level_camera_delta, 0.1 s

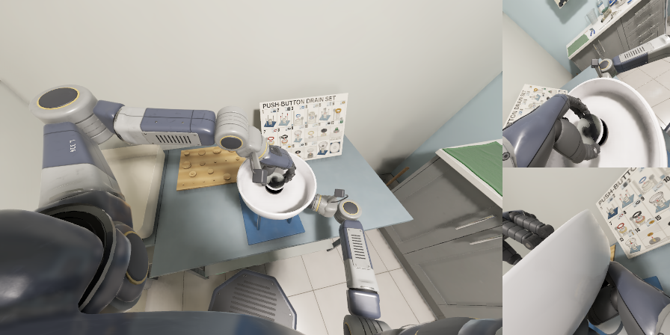R 79 521 286, -97 14 -20, -21 0 98, 15, tips 15 27 124, 15 68 125, 7 46 63, -10 43 56, -22 42 51. L 73 423 285, -1 100 0, -96 -1 -28, 53, tips 15 -12 125, 23 -79 125, 6 -81 126, -10 -41 59, -21 -40 54. Base. Head 13 52. Camera 659, 0 79 62, 100 0 0

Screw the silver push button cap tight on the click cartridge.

R500500500500500500486t501515496i503484495m500499501r500500500l500500500 L499500501500538500485t499491499i500506500m500506499r499499498l500499499 B500500500
